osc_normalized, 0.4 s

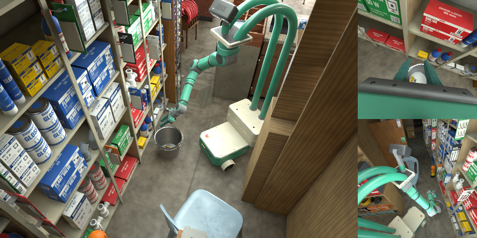R 502 -206 558, 52 -37 -77, -54 -84 4, 46. Camera 1050 1190 2296, -30 -59 -75, -89 46 0

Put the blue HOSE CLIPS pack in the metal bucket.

[0.072, -0.007, 0.591, 0.004, -0.065, 0.071, 0.28]
